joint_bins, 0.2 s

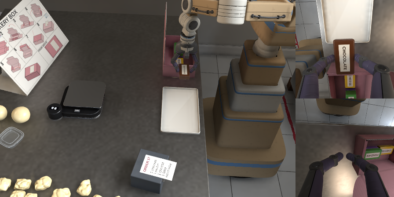R joints 95 22 -100 102 -66 -1 80, 392 -103 112, 7 24 -97, -1 97 24, 5, tips 0 -11 146, 0 11 146. L joints 105 25 -119 92 -71 10 -25, 423 264 105, -1 9 -100, 100 0 -1, 41, tips 0 29 146, 0 -29 147. Torso joints 496. Base. Camera 538 1418 1114, 3 -69 -72, -100 -5 2

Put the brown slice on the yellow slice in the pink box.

128 128 128 128 128 128 128 10 128 128 128 128 128 128 126 102 132 116 127 134 142 52 128 128 128 128 128 128 128 128 128 128
